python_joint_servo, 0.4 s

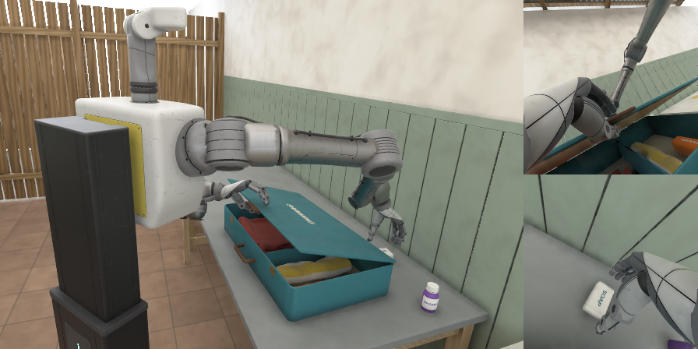R joints 72 60 -107 78 60 -44 100, 738 -468 87, -7 13 -99, 72 -68 -14, 95, tips 9 -5 134, 25 106 135, 7 107 136, -12 107 132. L joints 20 31 -66 119 -35 -10 74, 413 -124 229, 23 -80 -56, -35 47 -81, 26, tips 15 -30 134, 25 -72 135, 7 -72 135, -11 -72 132. Torso joints 792. Base. Camera -488 -707 685, 80 52 -30, 56 -83 5
right.servo_j([1.256, 1.049, -1.871, 1.353, 1.044, -0.775, 1.752])
right.gripper.move(0.095)
right.move_thumb(0.009, -0.005, 0.134)
right.move_index(0.025, 0.106, 0.135)
right.move_middle(0.007, 0.107, 0.136)
right.move_ring(-0.012, 0.107, 0.132)
left.servo_j([0.348, 0.532, -1.144, 2.082, -0.618, -0.179, 1.299])
left.gripper.move(0.026)
left.move_thumb(0.015, -0.030, 0.134)
left.move_index(0.025, -0.072, 0.135)
left.move_middle(0.007, -0.072, 0.135)
left.move_ring(-0.011, -0.072, 0.132)
torso.move(0.792)
base.move(0.000, 0.000, 0.000)

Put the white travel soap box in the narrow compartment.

right.servo_j([1.249, 1.046, -1.870, 1.350, 1.033, -0.772, 1.761])
left.servo_j([0.355, 0.535, -1.147, 2.082, -0.614, -0.182, 1.301])
left.gripper.move(0.025)
left.move_thumb(0.015, -0.030, 0.133)
left.move_index(0.025, -0.072, 0.136)
